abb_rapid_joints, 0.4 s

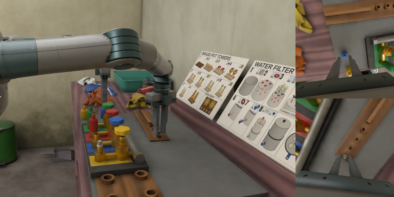R joints 100 13 -114 72 -74 73 123, 710 -60 871, 0 0 -100, 93 36 0, 28. L joints 93 52 -90 118 93 -92 -117, 527 266 930, 0 0 -100, -5 -100 0, 32. Torso joints 649. Base. Camera 344 -1045 1277, 29 92 -25, 96 -29 4
T_ROB_R: MoveAbsJ [99.7,12.8,-113.9,71.6,-73.8,72.8,123.4], vmax, fine, tool0;
T_ROB_R: g_MoveTo 27.9;
T_ROB_L: MoveAbsJ [93.2,52.4,-89.6,118.5,93.0,-91.7,-116.7], vmax, fine, tool0;
T_ROB_L: g_MoveTo 32.0;
Set_torso [649.3];
Set_base [0.0,0.0,0.0];

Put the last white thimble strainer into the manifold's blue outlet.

T_ROB_R: MoveAbsJ [100.4,13.0,-113.5,71.9,-73.3,73.4,123.4], vmax, fine, tool0;
T_ROB_R: g_MoveTo 8.9;
Set_base [0.1,0.0,0.0];
